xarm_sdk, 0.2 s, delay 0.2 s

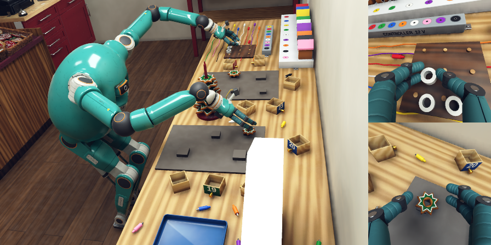R 787 -263 74, 70 20 -68, 41 -90 16, 55, tips 0 -37 145, 12 36 146, -12 36 147. L 641 567 55, 74 21 -64, 8 -97 -22, 20, tips 0 18 146, 12 -17 146, -12 -20 146. Base. Camera 920 -1399 866, -27 79 -56, 96 23 -14
right.set_servo_cartesian([787.2, -263.4, 73.5, 166.9, -45.7, 34.0])
right.set_gripper_position(373)
right.move_thumb(0.0, -36.9, 145.1)
right.move_index(11.5, 35.6, 146.4)
right.move_middle(-11.5, 35.6, 146.8)
left.set_servo_cartesian([641.5, 566.6, 54.9, -161.2, -47.5, -9.2])
left.set_gripper_position(134)
left.move_thumb(0.0, 18.3, 145.6)
left.move_index(11.5, -16.9, 145.9)
left.move_middle(-11.5, -20.4, 146.4)
base.move(0.0, 0.0, 0.0)

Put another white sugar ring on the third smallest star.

right.set_servo_cartesian([787.1, -263.4, 73.5, 167.1, -45.7, 34.1])
right.set_gripper_position(376)
right.move_thumb(0.0, -36.6, 145.4)
right.move_index(11.5, 35.6, 146.5)
right.move_middle(-11.5, 36.0, 146.8)
left.set_servo_cartesian([637.0, 500.4, 89.9, -161.2, -47.6, -14.4])
left.set_gripper_position(118)
left.move_thumb(0.0, 17.0, 145.2)
left.move_index(11.5, -17.3, 145.9)
left.move_middle(-11.5, -17.9, 145.9)
base.move(-0.1, -0.2, 0.0)
